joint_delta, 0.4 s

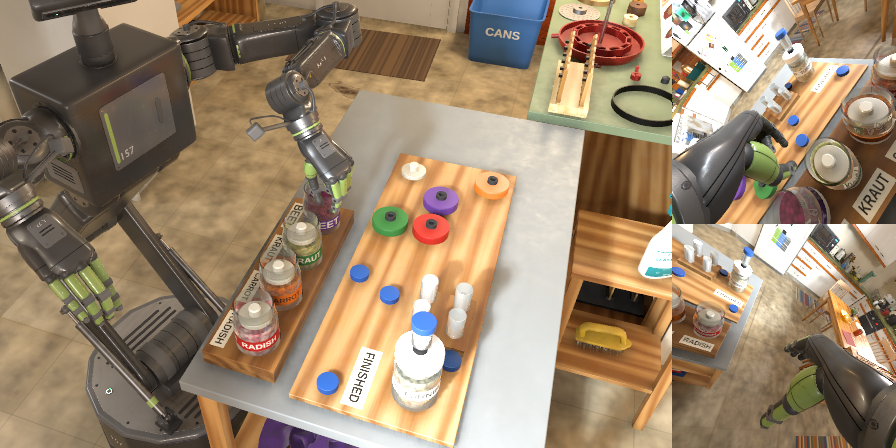R joints 53 83 -12 128 87 -98 39, 359 -351 281, 0 0 -100, 100 0 0, 96, tips 15 -12 123, 21 106 124, 4 106 125, -13 107 122, -28 104 102. L joints 99 44 -91 123 62 -78 73, 462 111 167, 2 0 -100, -99 16 -2, 12, tips 15 -27 124, 15 -66 125, 7 -43 73, -10 -40 66, -21 -39 59. Torso joints 376. Base. Camera 1018 -668 991, -42 61 -68, 83 56 0

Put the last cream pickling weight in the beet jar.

R495504501501500506500500 L498677492517505525433501t501500500i500501500m500500500r500500500l501500500 T501 B500500500
